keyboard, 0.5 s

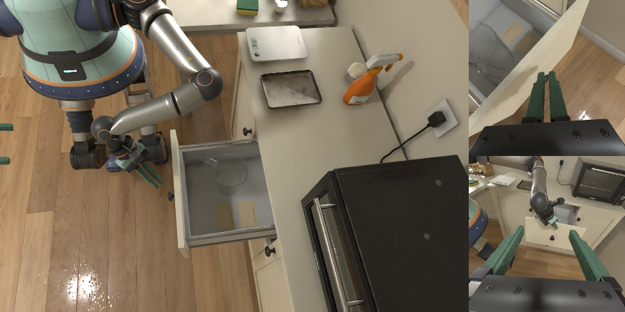R -477 652 320, 92 33 21, 24 -6 -97, 80. L -171 887 318, 49 80 -34, -59 2 -81, 7. Camera 1104, 7 90 42, 100 -7 0

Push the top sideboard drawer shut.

L> d4 f39 k1 e3 x7
